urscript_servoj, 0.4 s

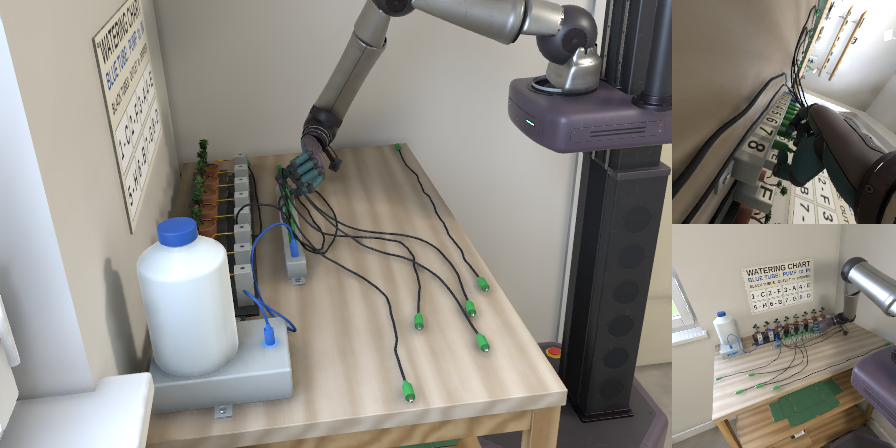R joints 7 73 -21 79 -80 -88 -45, 647 1 910, 83 42 -37, -46 89 0, 12, tips 16 28 106, 17 66 108, 7 44 69, -10 41 60, -22 39 54. Torso joints 772. Base. Camera 682 1354 1493, -9 -89 -44, -99 13 -5
servoj([0.1233, 1.2741, -0.3735, 1.3851, -1.3995, -1.5324, -0.7794])
rq_move(223)
set_thumb([0.016, 0.028, 0.106])
set_index([0.017, 0.066, 0.108])
set_middle([0.007, 0.044, 0.069])
set_ring([-0.010, 0.041, 0.060])
set_little([-0.022, 0.039, 0.054])
set_torso([0.772])
set_base([0.000, 0.000, 0.0000])

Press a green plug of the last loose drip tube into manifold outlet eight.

servoj([0.1375, 1.2323, -0.3928, 1.4670, -1.4231, -1.5660, -0.8225])
rq_move(225)
set_thumb([0.018, 0.029, 0.106])
set_index([0.018, 0.066, 0.108])
set_middle([0.006, 0.044, 0.074])
set_ring([-0.010, 0.040, 0.065])
set_little([-0.021, 0.040, 0.058])
set_base([0.000, 0.000, 0.0002])
